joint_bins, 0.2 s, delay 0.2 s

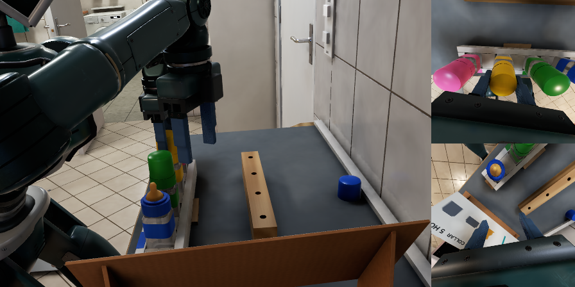R joints 113 50 -88 111 -68 103 92, 390 -199 267, 0 0 -100, 47 88 0, 66. L joints 100 27 -85 125 102 -92 88, 302 52 173, 0 0 -100, -20 -98 0, 49. Torso joints 298. Base. Camera 434 -766 509, -3 92 -39, 100 -1 -8

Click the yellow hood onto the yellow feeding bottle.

128 128 128 128 128 128 128 154 127 128 126 128 126 129 133 96 128 128 128 128
